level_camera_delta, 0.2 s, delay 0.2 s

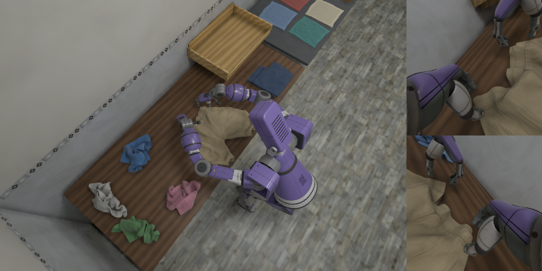R 33 1525 920, 0 100 0, -99 0 13, 50, tips 15 14 125, 21 80 126, 4 79 125, -12 80 122. L -103 1531 770, 0 100 0, 40 0 -92, 50, tips 15 -14 124, 21 -80 125, 4 -80 125, -12 -80 121. Base. Camera 1583, 2 91 41, 100 -2 0

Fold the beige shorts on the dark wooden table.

R501523500500500500501t500500500i500500500m500500500r500500500 L501520500500500500501t500500500i500500500m500500500 B500500500
